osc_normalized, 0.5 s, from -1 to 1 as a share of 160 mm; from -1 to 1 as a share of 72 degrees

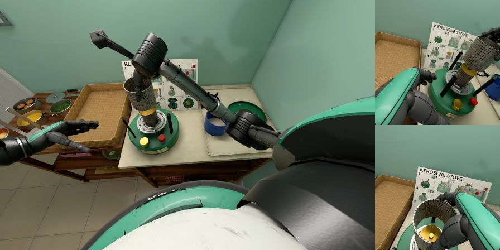R 488 12 329, 17 42 -89, 93 -38 0, 94, tips 6 0 125, 29 110 122, 1 108 126, -13 118 115, -29 115 94. L 401 218 242, -15 -79 -59, -99 11 10, 96, tips 15 12 123, 21 -106 124, 4 -106 125, -13 -107 122, -28 -104 102. Base. Head -20 54. Camera 77 -25 628, 54 -20 -82, -34 -94 1

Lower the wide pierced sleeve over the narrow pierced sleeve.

[-0.016, 0.002, -0.282, -0.013, 0.005, -0.007, -0.65, 0.000, 0.000, 0.000, 0.000, 0.000, 0.000, 0.000, 0.000, 0.000, 0.000, 0.000, 0.000, 0.000, 0.000, 0.000, 0.000, 0.000, 0.000, 0.000, 0.000, 0.000, -1.00, 0.000, 0.000, 0.000, 0.000, 0.000, 0.000, 0.000, 0.000, 0.000, 0.000, 0.000, 0.000, 0.000, 0.000, 0.000, 0.000, 0.000, 0.000, 0.000, 0.000]
